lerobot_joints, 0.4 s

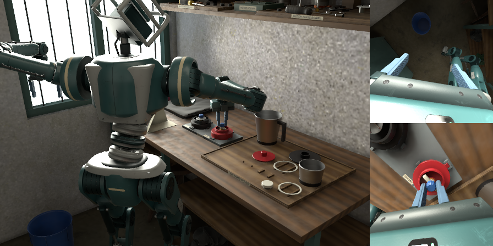R joints 54 50 -61 93 -113 91 15, 480 -287 82, 0 0 -100, 39 -92 0, 24. L joints 56 131 -56 129 111 -82 13, 196 476 285, -1 0 -100, 17 -99 0, 110. Torso joints 398. Base. Camera -1211 -536 779, 90 23 -38, 24 -97 -3
{"right_j1.pos": 54.0, "right_j2.pos": 49.6, "right_j3.pos": -61.4, "right_j4.pos": 92.7, "right_j5.pos": -112.5, "right_j6.pos": 90.6, "right_j7.pos": 14.5, "right_grip.pos": 22, "left_j1.pos": 56.0, "left_j2.pos": 130.9, "left_j3.pos": -55.8, "left_j4.pos": 129.3, "left_j5.pos": 110.9, "left_j6.pos": -82.2, "left_j7.pos": 13.3, "left_grip.pos": 100, "t1.pos": 397.6, "forward.pos": 0.0, "left.pos": 0.0, "turn_left.pos": 0.0}

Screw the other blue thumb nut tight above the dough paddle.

{"right_j1.pos": 50.5, "right_j2.pos": 48.2, "right_j3.pos": -56.1, "right_j4.pos": 92.6, "right_j5.pos": -114.7, "right_j6.pos": 93.1, "right_j7.pos": 64.3, "right_grip.pos": 17, "left_j1.pos": 56.0, "left_j2.pos": 130.9, "left_j3.pos": -55.9, "left_j4.pos": 129.3, "left_j5.pos": 110.9, "left_j6.pos": -82.2, "left_j7.pos": 13.3, "left_grip.pos": 100, "t1.pos": 397.6, "forward.pos": -0.1, "left.pos": -0.2, "turn_left.pos": 0.0}
